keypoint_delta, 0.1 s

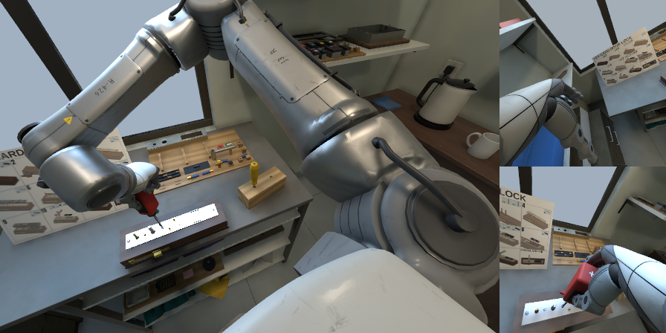R -279 425 302, -18 98 1, 14 2 99, 35, tips 14 23 134, 27 74 135, 8 75 135, -12 46 60. L -618 196 -128, 0 100 0, 63 0 -78, 104, tips 9 10 133, 25 -112 135, 7 -113 135, -11 -113 131. Base. Head -39 46. Camera 662, 0 72 70, 100 0 0

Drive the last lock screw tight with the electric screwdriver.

R500504500503501515499500486t505547480i496475491m497477490r500500501 L500500500500500501500500501 B500500500
